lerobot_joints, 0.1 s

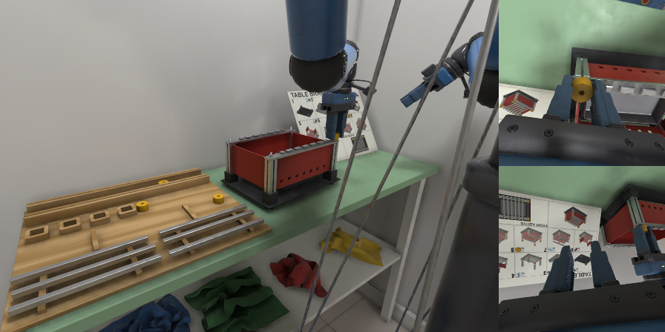R joints 47 2 109 48 -108 -78, 432 -361 252, 47 53 -70, -75 66 0, 26. L joints -43 20 81 0 -101 59, 430 -108 163, 0 0 -100, -28 96 0, 28. Torso joints 845. Base. Camera -263 379 362, 89 -28 -35, -30 -95 0
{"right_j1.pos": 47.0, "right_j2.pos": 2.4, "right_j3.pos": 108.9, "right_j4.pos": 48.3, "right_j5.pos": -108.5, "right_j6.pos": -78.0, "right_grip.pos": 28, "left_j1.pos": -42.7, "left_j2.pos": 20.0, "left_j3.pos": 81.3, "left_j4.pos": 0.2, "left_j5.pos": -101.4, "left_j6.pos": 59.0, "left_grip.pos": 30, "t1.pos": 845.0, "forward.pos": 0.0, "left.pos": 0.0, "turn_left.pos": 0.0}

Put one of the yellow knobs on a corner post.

{"right_j1.pos": 46.9, "right_j2.pos": 2.4, "right_j3.pos": 108.9, "right_j4.pos": 48.2, "right_j5.pos": -108.4, "right_j6.pos": -78.0, "right_grip.pos": 28, "left_j1.pos": -42.7, "left_j2.pos": 20.0, "left_j3.pos": 81.0, "left_j4.pos": 0.2, "left_j5.pos": -101.2, "left_j6.pos": 58.9, "left_grip.pos": 0, "t1.pos": 844.9, "forward.pos": 0.0, "left.pos": -0.1, "turn_left.pos": 0.0}
